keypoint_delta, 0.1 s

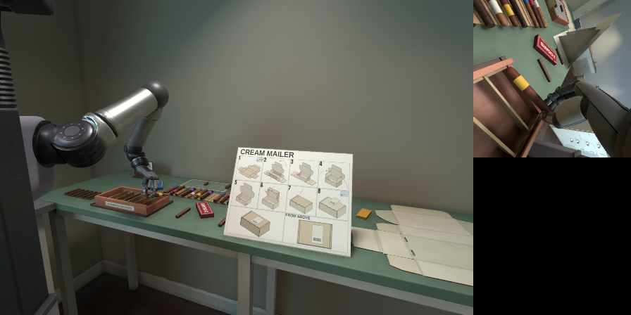R -345 340 920, -10 96 -25, 93 0 -37, 11, tips 13 27 104, 20 51 105, 6 51 105, -8 35 48. Base. Camera 411, 0 20 98, 100 -1 0

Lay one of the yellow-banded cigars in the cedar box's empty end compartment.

R500520501510500496489500504t501508498i499497499m500496498r500500500 B500500500
